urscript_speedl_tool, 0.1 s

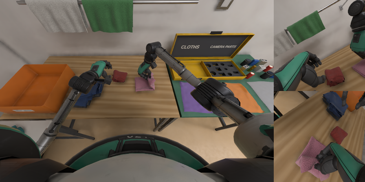R 74 496 429, 42 91 -1, -91 42 -1, 4, tips 14 30 126, 23 48 125, 3 49 126, -12 47 121, -27 49 109. L -165 401 398, 20 85 49, -1 50 -87, 37, tips 15 -21 124, 21 -73 125, 4 -73 125, -13 -73 122, -27 -75 110. Base. Head 0 54. Camera 570, 0 84 54, 100 0 0

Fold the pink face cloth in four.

speedl(in_tool([0.003, 0.079, 0.008, 0.29, -0.04, -0.02]), a=5) # right
rq_move(255) # right
set_thumb([0.000, 0.000, 0.000]) # right
set_index([0.000, 0.000, 0.000]) # right
set_middle([0.000, 0.000, 0.000]) # right
set_ring([0.000, 0.000, 0.000]) # right
set_little([0.000, 0.000, 0.000]) # right
speedl(in_tool([0.000, 0.000, 0.000, 0.00, 0.00, 0.00]), a=5) # left
rq_move(157) # left
set_thumb([0.000, 0.000, 0.000]) # left
set_index([0.000, 0.000, 0.000]) # left
set_middle([0.000, 0.000, 0.000]) # left
set_ring([0.000, 0.000, 0.000]) # left
set_little([0.000, 0.000, 0.000]) # left
set_base([0.000, 0.000, 0.00])
set_head([0.00, 0.00])
